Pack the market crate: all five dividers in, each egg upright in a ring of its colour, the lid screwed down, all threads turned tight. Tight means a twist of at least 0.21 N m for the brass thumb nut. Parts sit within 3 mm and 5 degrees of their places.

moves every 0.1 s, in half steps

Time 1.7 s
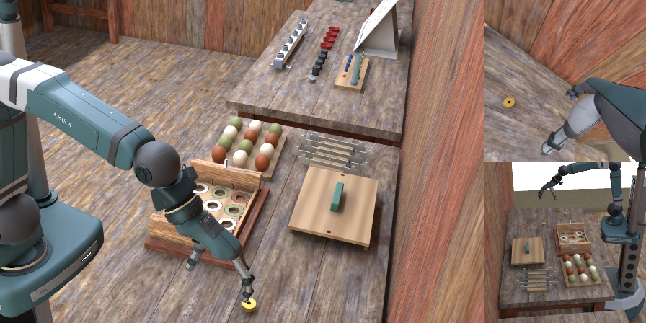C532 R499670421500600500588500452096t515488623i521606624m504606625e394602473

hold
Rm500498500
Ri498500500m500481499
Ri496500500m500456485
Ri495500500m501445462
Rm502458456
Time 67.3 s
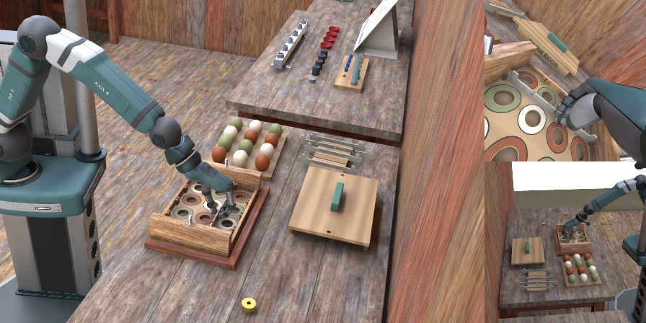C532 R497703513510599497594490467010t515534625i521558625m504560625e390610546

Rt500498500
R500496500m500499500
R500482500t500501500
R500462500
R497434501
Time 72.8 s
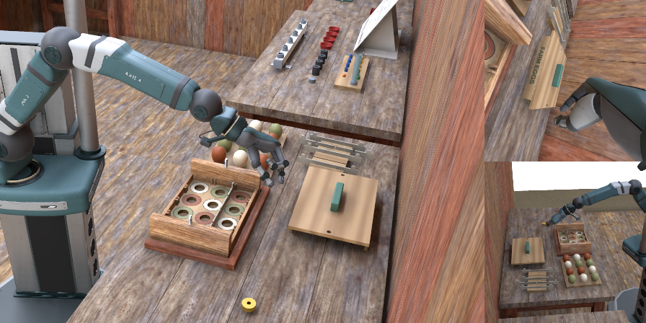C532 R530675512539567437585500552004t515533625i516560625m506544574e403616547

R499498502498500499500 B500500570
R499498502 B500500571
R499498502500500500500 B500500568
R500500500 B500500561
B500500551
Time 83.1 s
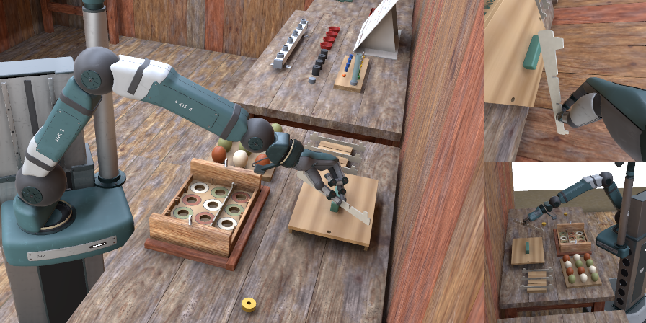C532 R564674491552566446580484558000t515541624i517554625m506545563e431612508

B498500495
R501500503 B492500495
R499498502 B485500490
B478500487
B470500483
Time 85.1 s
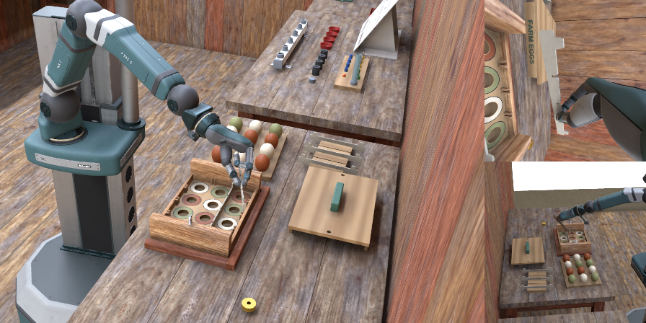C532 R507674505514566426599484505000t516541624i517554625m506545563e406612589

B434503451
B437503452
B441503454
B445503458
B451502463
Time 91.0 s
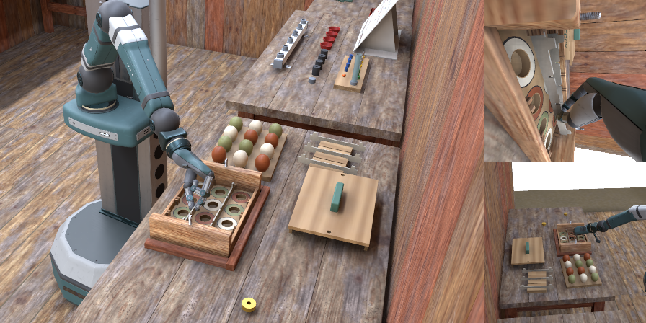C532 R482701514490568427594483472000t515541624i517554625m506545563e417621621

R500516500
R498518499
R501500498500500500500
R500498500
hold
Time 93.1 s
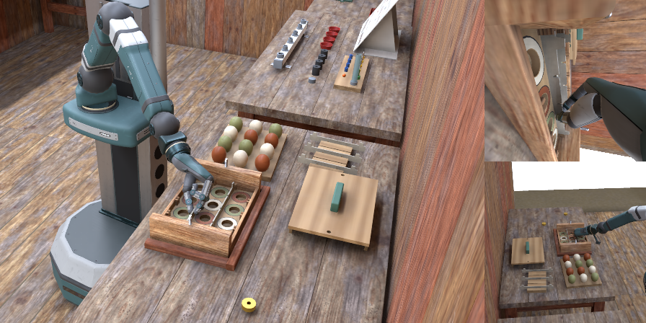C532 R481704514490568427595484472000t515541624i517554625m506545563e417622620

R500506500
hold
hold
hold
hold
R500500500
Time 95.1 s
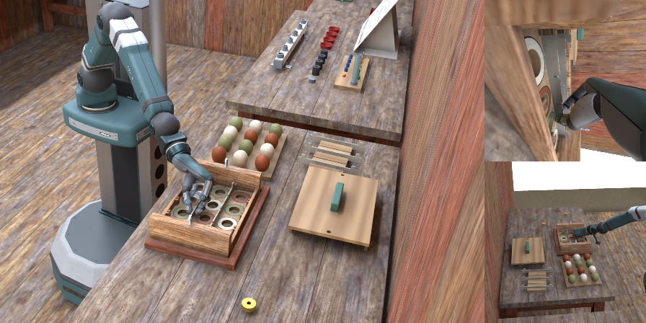C532 R481704514490568427595484472000t515537624i516558625m506545563e417622620

Rt500497500m500499505
R500498500i499501500m500499504
R500486500t500498500i499501500m500499507
R498470499m500500504
R497446501m500501504
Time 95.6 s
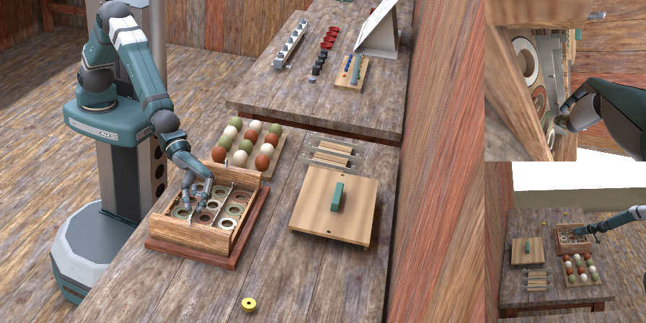C532 R481701514490568427595484472004t515533624i516561625m506543570e417621621

R499424502m500500502
R508406503502498501500m500500502
R518402502502496504500m500500502
R543422507504492508500m500500502
R572450514508486513500
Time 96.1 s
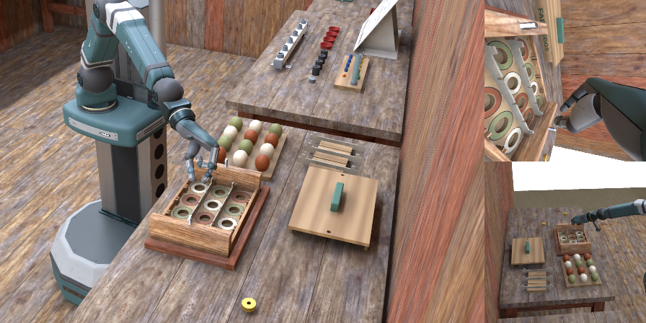C532 R486679515490569428596487475004t515533624i515561625m506544573e415617627

R587476517509484516500
R587488517509484516500
R569494515507486512500
R547498509504492508500
R524498507501496503500
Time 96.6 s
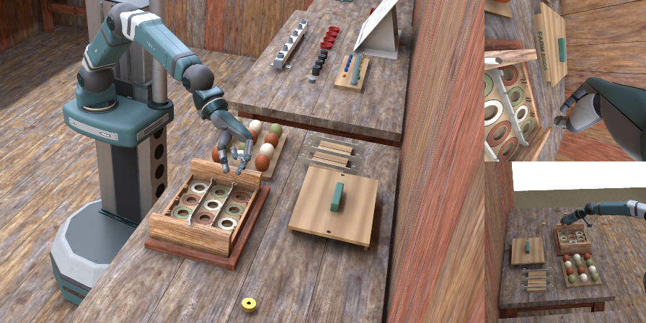C532 R505675519491573432599500487004t515533624i515561625m506544574e424624623

R509498504500498500500
hold
hold
hold
R500500500
B501500501
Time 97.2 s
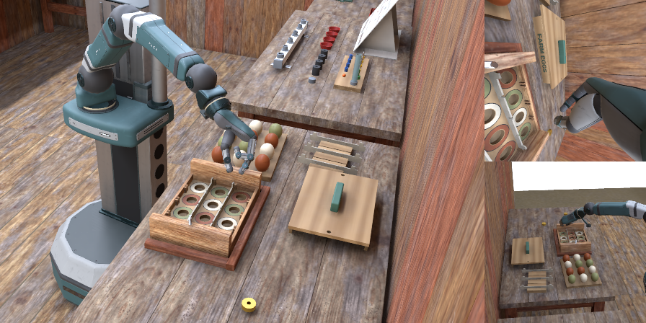C532 R506675519491573432599500487004t515533624i515561625m506544574e425624622

B505500503
B512500508
B520500513
B528500517
B534501521
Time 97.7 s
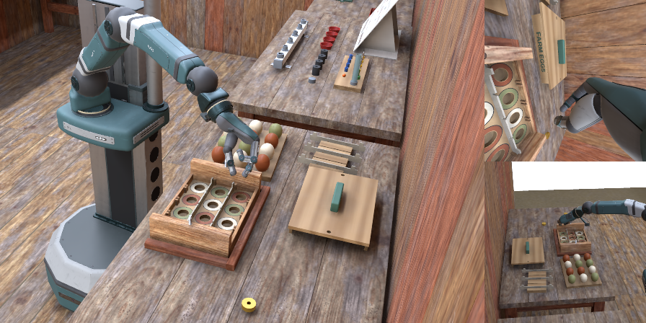C532 R508675515494573432600500491004t515533624i515561625m506544574e423625616

R500500500 B541501526
B547501529
B552501532
R500500500 B557502537
B562502540
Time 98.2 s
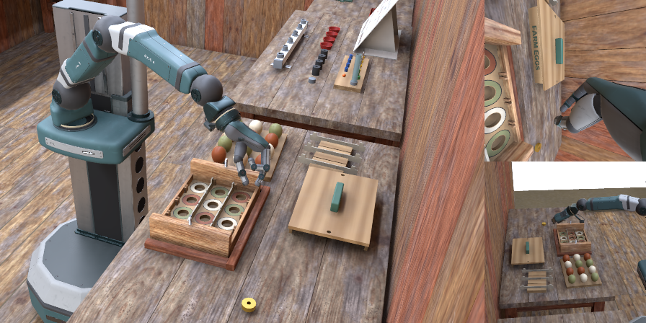C532 R517675506503573431600500504004t515533624i515561625m506544574e419624597

B566502541
B568503542
B571503546
R502500501 B572503545
B573503545
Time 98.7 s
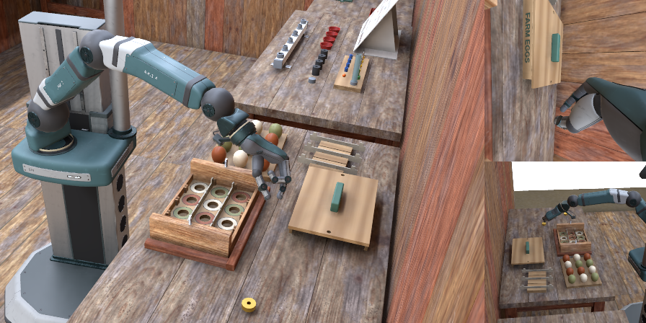C532 R529675494514573433598500520004t515533624i515561625m506544574e418625568

B574503546
B573503546
B571503545
B569503544
B566503541
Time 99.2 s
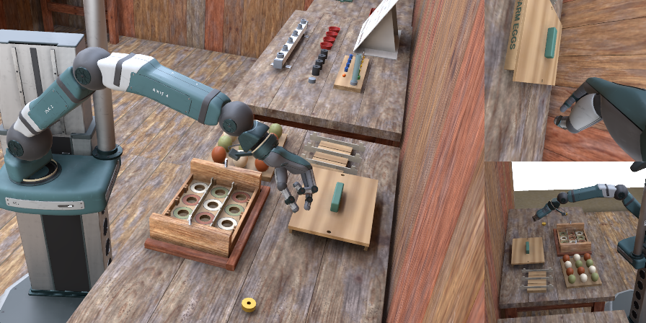C532 R543675484525573436593500536004t515533624i515561625m506544574e422625539

B562503538
B558503536
B553502532
B547502528
B541502525
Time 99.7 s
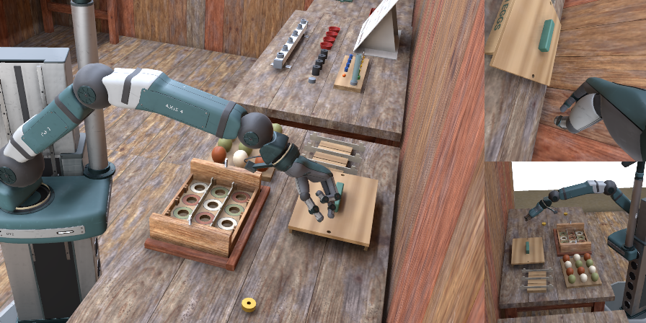C532 R555675478533573440588500548004t515533624i515561625m506544574e428625516

B535501521
B528501515
R498500496 B521501512
B514501509
hold
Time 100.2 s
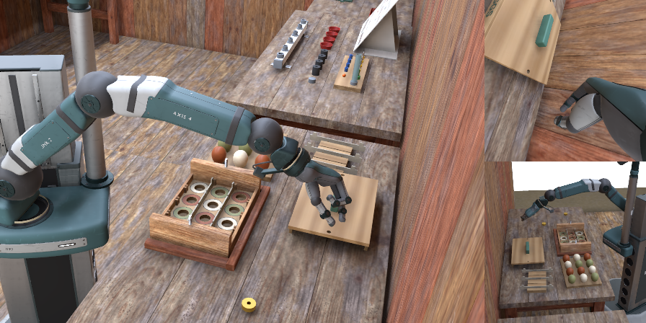C532 R560675475536573441585500552004t515533624i515561625m506544574e432625505

B501501502
B500501503
B502501504
B504501504
B504501503
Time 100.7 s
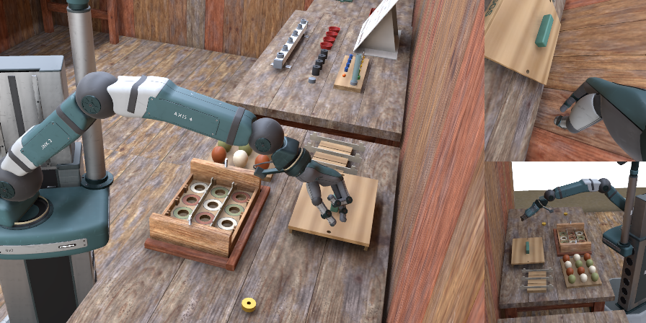C532 R561675476536573442585500553004t515533624i515561625m506544574e432625505

B505501503
B506501504
B507501504
B507501503
B508501503
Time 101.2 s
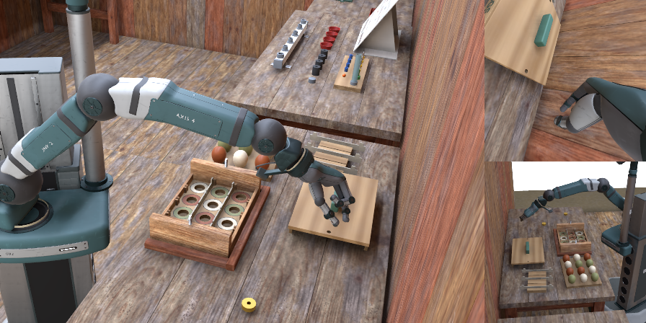C532 R562675476537573442584500554004t515533624i515561625m506544574e433625503

B508501504
B509501504
B510501505
B510501506
B510501505
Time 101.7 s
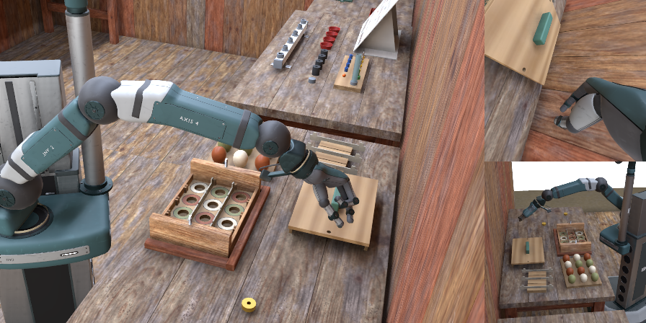C532 R564675475538573443583500556004t515533624i515561625m506544574e435625499

B511501505
B511501505
B511501505
B511501505
B511501505
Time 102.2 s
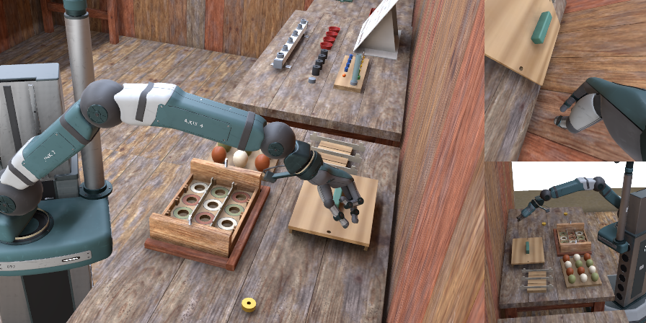C532 R567675475540573444581500558004t515533624i515561625m506544574e437625495

B510501504
B510501504
B510501504
B510501504
B509500504
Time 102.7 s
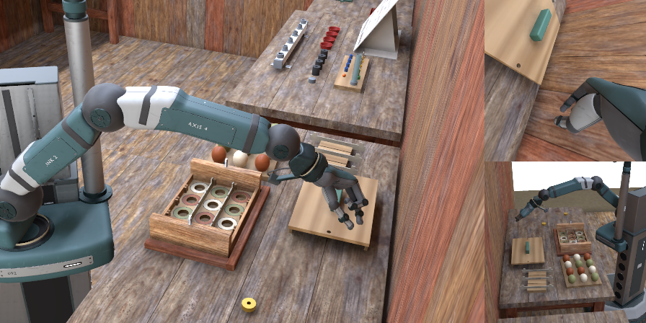C532 R569675474541573445580500560004t515533624i515561625m506544574e439625491

B509500504
B508500504
B508500504
B507500503
B506500503
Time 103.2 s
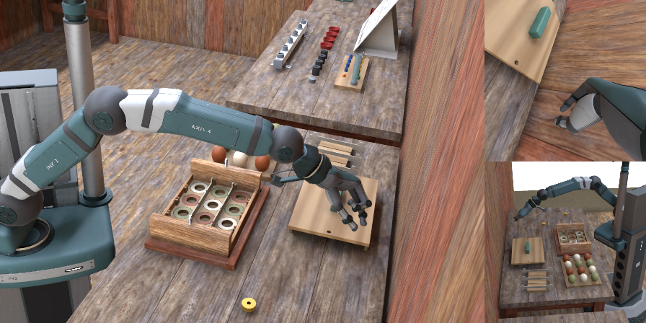C532 R571675472542573446579500561004t515533624i515561625m506544574e440625488

B505500503
B504500504
B503500504
hold
B501500502
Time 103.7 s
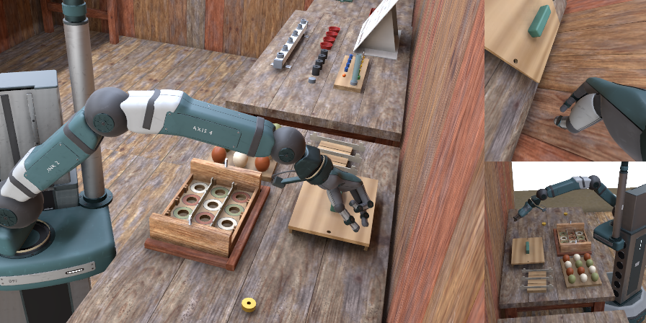C532 R572675472542573446579500562004t515533624i515561625m506544574e441625487

hold
hold
hold
B500500500
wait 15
B500500505
B500500516
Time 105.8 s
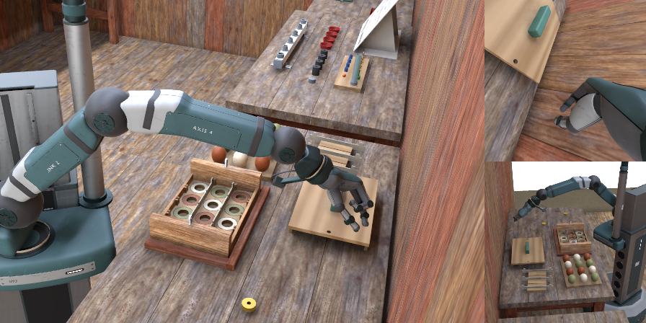C532 R572675473542573446578500562004t515533624i515561625m506544574e441625487

B500500531
R501500503 B500500545
R501500503 B500500557
B500500566
R499498502 B500500572
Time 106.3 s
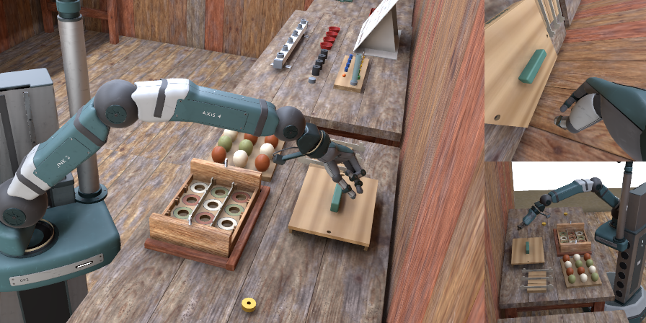C532 R575675507551573455566500575004t515533624i515561625m506544574e444625498

B500500574
B499500573
B499500569
B499500563
B500500554
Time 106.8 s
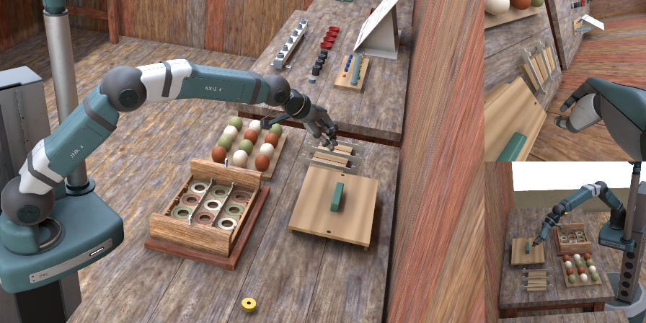C532 R567675558561573469545500589004t515533624i515561625m506544574e443625515

B500500542
B500500527
R499500497 B499500513
R501500496
hold
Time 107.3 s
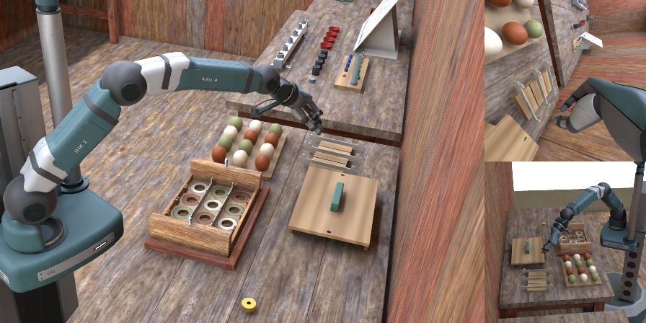C532 R562675574564573475536500593004t515533624i515561625m506544574e442624521

hold
hold
R515516503499500497500
R530534505499498494500
R539556509497498493500
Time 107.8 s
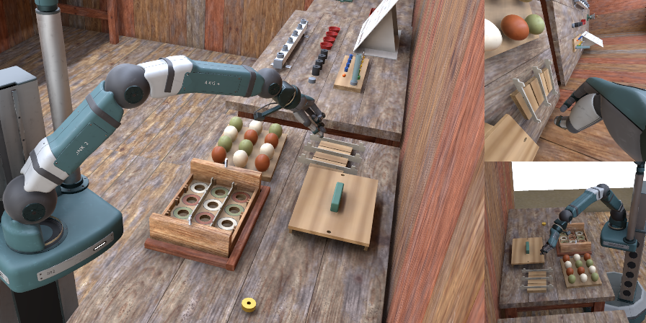C532 R565679575565571475536500593004t515533624i515561625m506544574e444627522

R537566510497496493500
R529568507497498493500
R518566502499498494500
R507548500
R502532501
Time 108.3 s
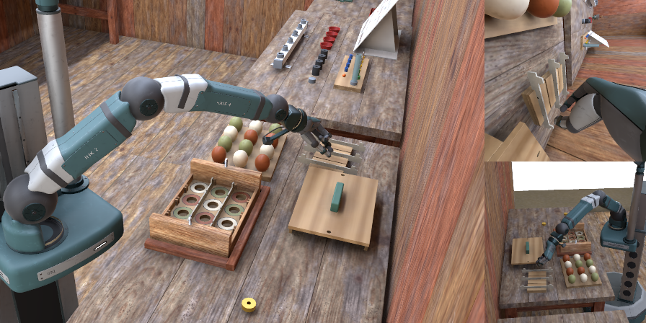C532 R572695576569568475534500594004t515533624i515561625m506544574e451635524

R499518502
hold
hold
hold
hold
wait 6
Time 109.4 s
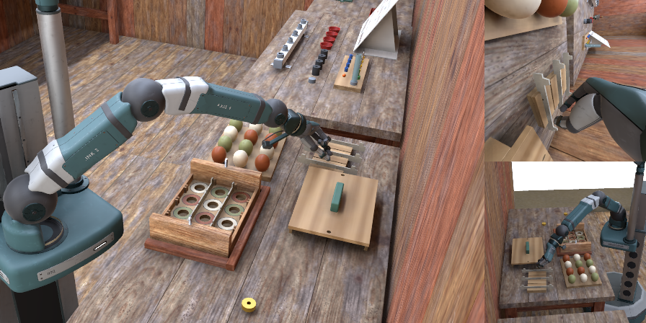C532 R572697577569568475534500594004t515533624i515561625m506544574e451636525

R501516503502500501500
R501532503
R499534502
R497528501
hold
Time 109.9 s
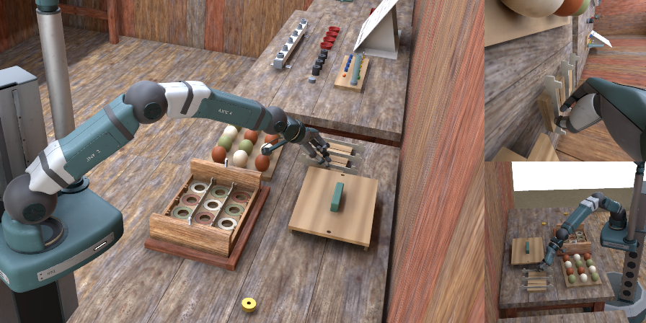C532 R572704577569568475534500594004t515533624i515561625m506544574e453638525

R500506500
hold
Rt500504500i501495500
hold
R500498500i501495500
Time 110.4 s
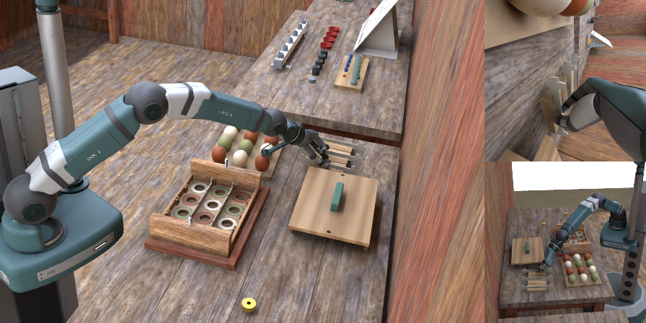C532 R572704577569568475534500594000t515535624i516557626m506544574e453638525

Rt500504500i500495500
Ri500495500
Rt500503500
Rt500501500
Rt500504498i501493497m500500499
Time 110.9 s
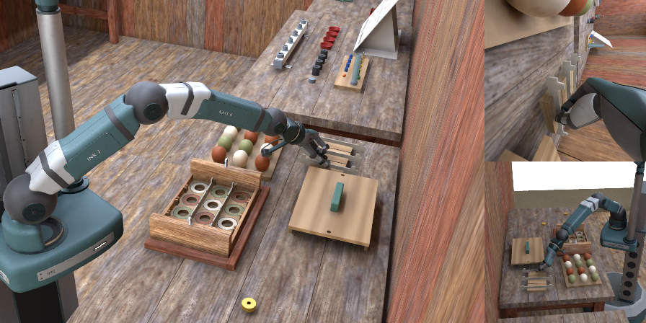C532 R572704577569568475534500594000t515538624i516553626m506544574e453638526

R501494498t501508497i502490496m500500497
R501480498t501510497i502489496
R498458499t501510497m500500497
R498436499m500500497
R499418497m500500497
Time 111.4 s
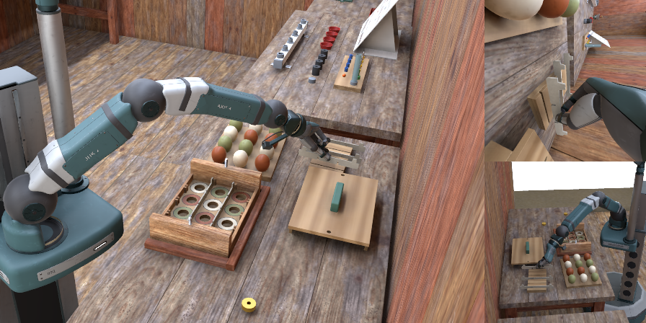C532 R572696577569568475534500594000t515539624i517552626m506544570e451636525

R499400494500502500500m500500497
R498404474502504501500
R496424445500508500500m500500497
R498454417500512500500
R495478398503514499500m500500497
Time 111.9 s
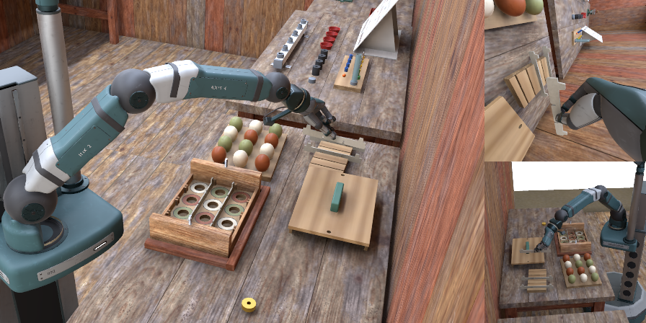C532 R571675567567569472539499592000t515539624i517552626m507544566e446628519

R496494390503516499500
R495500389501516498500
R496500387501516498500m500501499
R494500386501518498500
R493500387503518499500
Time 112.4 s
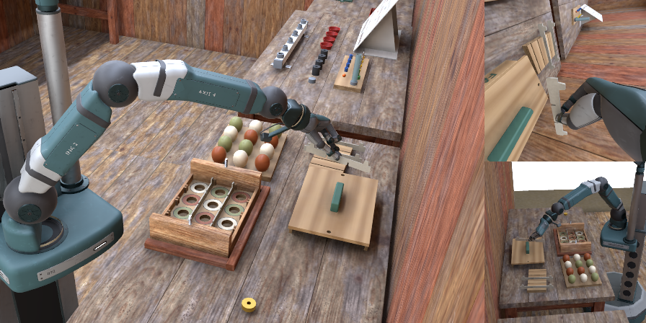C532 R570675537563568463553497585000t515539624i517552626m507544563e440619508

R490500388502518501500
R486498387500518500500
R480498389501518498500
R475500390501518498500
R471500392501518498500
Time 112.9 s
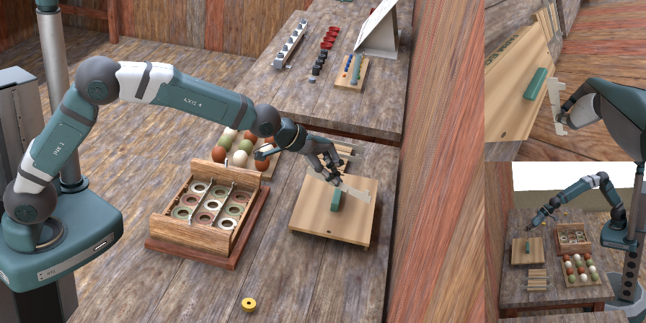C532 R565675508557568455566495575000t515539624i517552626m507545563e433614500

R466500391501518498500
R460498394501518498500
R454500395501518498500t502510496i501491496
R452500399501520498500
R448500401503520499500
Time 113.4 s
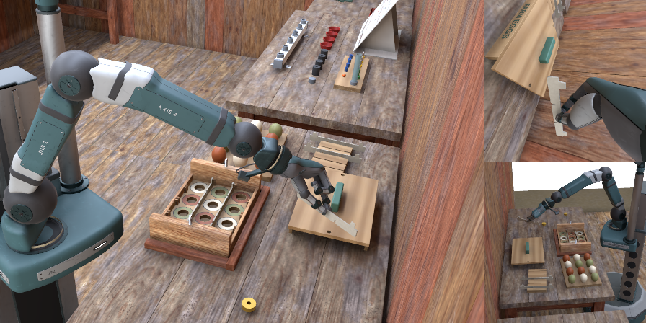C532 R554675481550568447577492563000t515539624i517552625m507545563e423609493

R444498403500520500500
R439498404500518500500
R435498406501520498500
R430500410501520498500
R425500414501520498500
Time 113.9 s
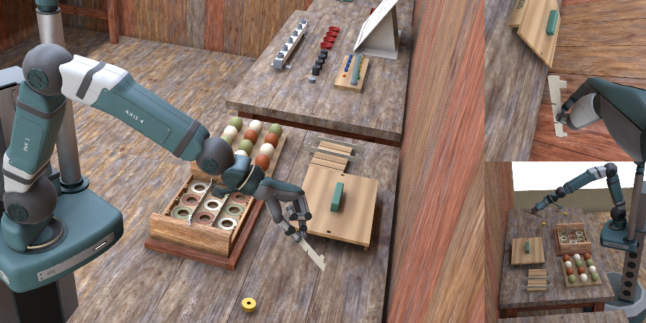C532 R537674457541568440587490548000t515540623i516552625m507545563e412605490

R420500418501520498500
R417500423501520498500
R414498426499520497500
R411498429499520497500
R406500435500522500500
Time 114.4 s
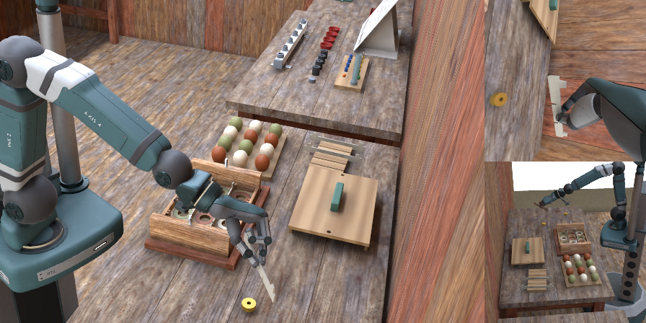C532 R515674438532567433594487532000t515540623i516552625m507545563e398602492

R403500440500522500500
R402498442501522498500
R402498445501522498500
R403500448501522498500
R408500451498522499500
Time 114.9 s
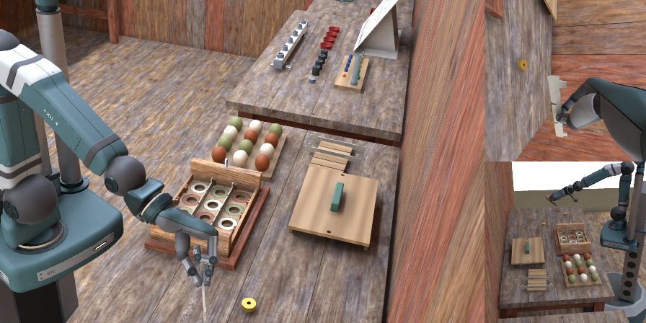C532 R489674424519568429598485512000t515540623i516552625m507545563e384602499

R424500459498518499500t503508498
R448500470500514500500
R469500482500508500500
R485498490500504500500
hold
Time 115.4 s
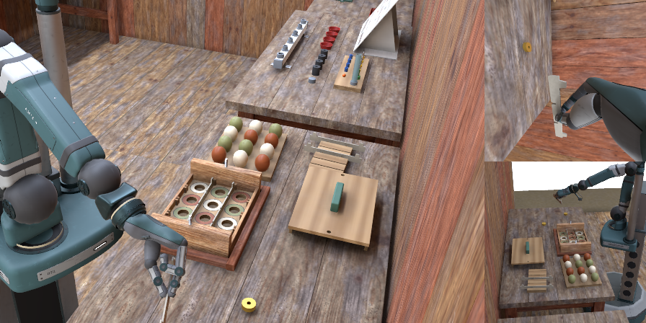C532 R477674418512567427599484502000t516539624i517552625m507545563e380603503

Rt501509497
hold
hold
hold
B500500503
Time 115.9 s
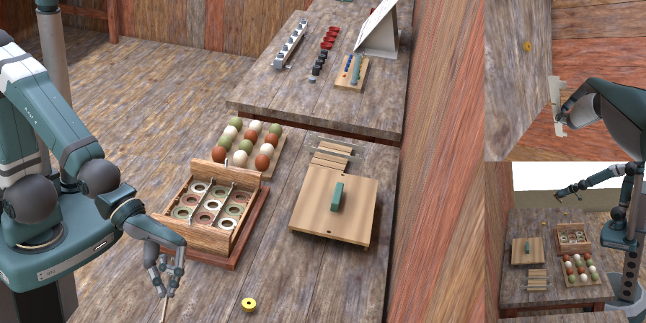C532 R477674417512567427599484502000t516539624i517552625m507545563e380603503

B500500508
B500500515
B500500520
B500500526
R500500500 B500500531
